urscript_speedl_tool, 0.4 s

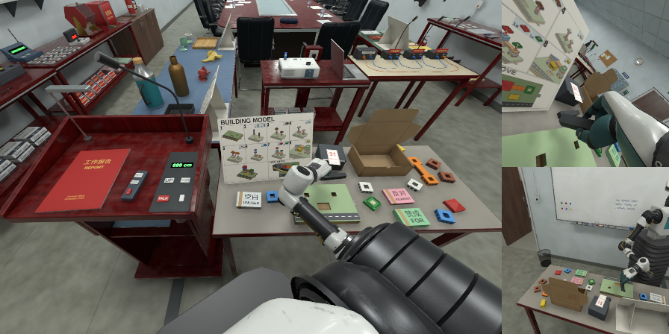R 271 603 488, 41 89 18, 54 -40 75, 6, tips 16 32 125, 15 62 125, 7 45 63, -10 43 55, -22 42 51. Base. Head -31 48. Camera 729, 0 75 67, 100 0 0

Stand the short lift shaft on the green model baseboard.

speedl(in_tool([-0.070, 0.026, 0.031, -0.06, -0.39, -0.58]), a=5)
rq_move(255)
set_thumb([0.000, 0.000, 0.000])
set_index([-0.002, 0.003, 0.001])
set_middle([0.000, 0.000, 0.000])
set_ring([0.000, 0.000, 0.000])
set_little([0.000, 0.000, 0.000])
set_base([0.000, 0.000, 0.000])
set_head([0.00, 0.00])
